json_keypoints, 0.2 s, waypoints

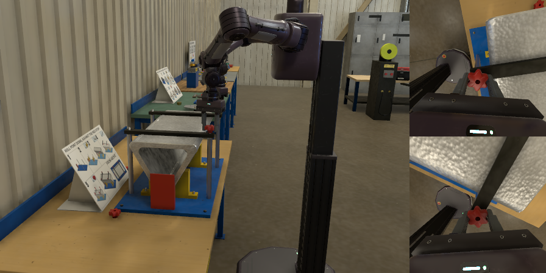R 389 -197 317, 0 0 -100, 52 -85 0, 42. L 388 202 317, 0 1 -100, 97 -25 0, 42. Base. Camera 223 1772 715, 11 -96 -27, -99 -12 2
{"right": {"points": [388.6, -196.5, 437.4, 372.7, -170.5, 317.3, 404.8, -223.4, 317.5]}, "left": {"points": [387.6, 201.1, 437.4, 417.7, 194.9, 317.4, 357.8, 210.1, 317.5]}, "base": [0.0, 0.0, 0.000]}

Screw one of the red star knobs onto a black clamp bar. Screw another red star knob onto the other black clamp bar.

{"right": {"points": [388.0, -194.5, 437.8, 380.9, -156.2, 317.6, 394.8, -233.7, 317.9]}, "left": {"points": [387.0, 200.7, 437.4, 419.9, 179.8, 317.2, 355.0, 224.4, 317.5]}, "base": [-0.3, 0.0, 0.000]}
